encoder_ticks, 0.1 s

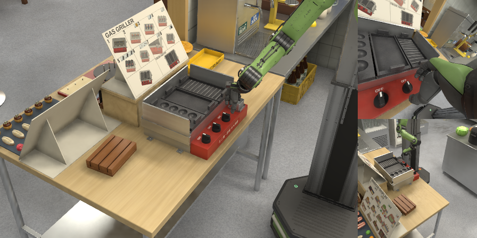R joints 2 28 88 -113 138, 343 -440 958, 11 -8 -99, -79 -61 -4, 49, tips 15 15 124, 24 79 126, 7 78 125, -10 40 66. Torso joints 930. Base. Camera 1740 128 2008, -69 -40 -60, -51 86 0
2073,2371,3054,762,3617,49,15,15,124,24,79,126,7,78,125,-10,40,66,930,0,0,2048

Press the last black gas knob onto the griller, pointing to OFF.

2011,2374,3195,760,3650,49,15,15,124,24,79,126,7,78,125,-10,41,66,930,0,0,2048
